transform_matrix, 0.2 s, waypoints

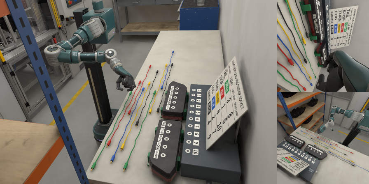R 385 -551 148, 1 -74 -67, 100 1 0, 11, tips 17 28 106, 17 65 108, 6 43 74, -10 40 66, -22 39 60. Base. Camera 776 -1452 788, -27 79 -55, 96 27 -10
matrix: -0.006 1.000 0.013 0.385 0.672 0.014 -0.740 -0.551 -0.740 0.004 -0.672 0.148; gripper: 0.011; thumb: 0.017 0.028 0.106; index: 0.017 0.065 0.108; middle: 0.006 0.043 0.074; ring: -0.010 0.040 0.066; little: -0.022 0.039 0.060
base: 0.000 0.000 0.000

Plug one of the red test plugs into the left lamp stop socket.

matrix: -0.006 1.000 0.014 0.386 0.673 0.014 -0.740 -0.550 -0.740 0.005 -0.673 0.120; index: 0.017 0.065 0.107; middle: 0.006 0.043 0.075; little: -0.021 0.040 0.059
